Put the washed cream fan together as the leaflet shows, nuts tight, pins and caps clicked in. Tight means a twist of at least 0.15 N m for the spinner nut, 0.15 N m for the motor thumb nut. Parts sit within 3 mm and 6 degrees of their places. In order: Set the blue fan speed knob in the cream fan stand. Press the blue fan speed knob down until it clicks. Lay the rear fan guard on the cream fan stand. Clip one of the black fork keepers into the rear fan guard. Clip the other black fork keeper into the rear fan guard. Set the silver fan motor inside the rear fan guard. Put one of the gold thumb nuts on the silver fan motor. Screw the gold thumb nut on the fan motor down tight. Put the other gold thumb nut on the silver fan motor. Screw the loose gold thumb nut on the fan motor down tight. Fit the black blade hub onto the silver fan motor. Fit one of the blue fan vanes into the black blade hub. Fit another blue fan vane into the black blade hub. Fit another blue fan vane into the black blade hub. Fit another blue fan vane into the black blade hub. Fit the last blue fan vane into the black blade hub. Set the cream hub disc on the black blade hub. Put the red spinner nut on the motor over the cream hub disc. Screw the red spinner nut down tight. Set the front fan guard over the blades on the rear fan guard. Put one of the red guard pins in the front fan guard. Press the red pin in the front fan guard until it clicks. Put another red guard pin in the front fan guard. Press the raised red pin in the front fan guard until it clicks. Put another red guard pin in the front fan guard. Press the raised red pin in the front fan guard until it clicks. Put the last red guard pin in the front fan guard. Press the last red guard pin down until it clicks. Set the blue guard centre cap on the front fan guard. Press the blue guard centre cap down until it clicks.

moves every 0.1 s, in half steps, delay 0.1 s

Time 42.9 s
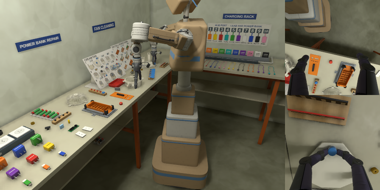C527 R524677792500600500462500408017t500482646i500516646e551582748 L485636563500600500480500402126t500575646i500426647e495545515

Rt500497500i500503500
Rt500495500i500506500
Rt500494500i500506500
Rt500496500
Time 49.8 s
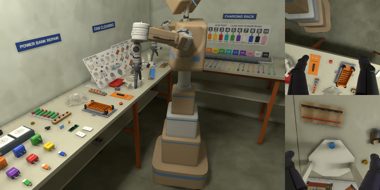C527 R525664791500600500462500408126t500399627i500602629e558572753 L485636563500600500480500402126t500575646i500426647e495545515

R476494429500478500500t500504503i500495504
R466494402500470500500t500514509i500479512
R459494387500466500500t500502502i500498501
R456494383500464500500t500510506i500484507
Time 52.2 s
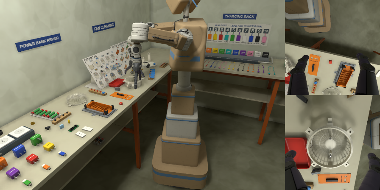C527 R473662662501600500586500449126t500403630i500597632e512568691 L485636562500600500480500402126t500575646i500426647e495545515

R501498498499498502500
R503498502
hold
R500508504
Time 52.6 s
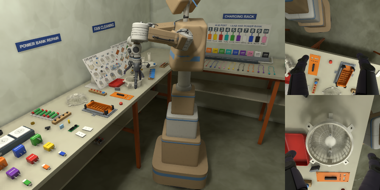C527 R472662659500600500587500452126t500403630i500597632e511569688 L485636563500600500480500402126t500575646i500426647e495545515

R493530508
R491546508
R496548507
R501532505
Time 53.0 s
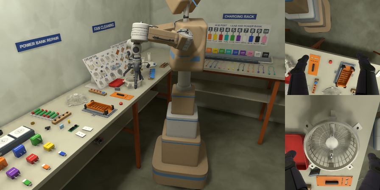C527 R470669660500600500587500451126t500403630i500597632e512573685 L485636562500600500480500402126t500575646i500426647e495545515

R503514502
hold
hold
Rt500511509i500488507
hold
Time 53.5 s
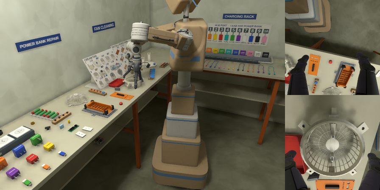C527 R470672660500600500587500452126t500403630i500597632e512576683 L485636563500600500480500402126t500575646i500426647e495545515

Rt500512509i500489507
Ri500494504
Rt500504503i500496503
Rt500502501i500495502
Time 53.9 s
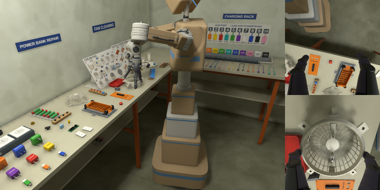C527 R470672660500600500587500451126t500415639i500586639e512576683 L485636563500600500480500402126t500575646i500426647e495545515

Rt500508504i500486506
Rt500514506i500476509
Rt500516506i500475509
Rt500516507i500475509
Ri500475509
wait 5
R505488503
R505470503
R504454500
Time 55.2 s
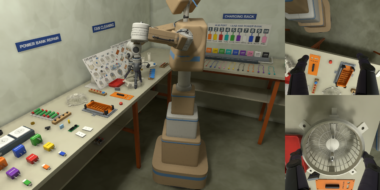C527 R470672660500600500587500451126t500416640i500584640e512576684 L485636563500600500480500402126t500575646i500426647e495545515

R504448500
R505460503500498500500
R503478502
R503492502500500500500
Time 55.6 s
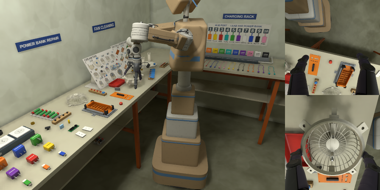C527 R470663660499600500588500452126t500416640i500584640e511570687 L485636563500600500480500402126t500575646i500426647e495545515

hold
hold
R521484524
R534472545500498500500
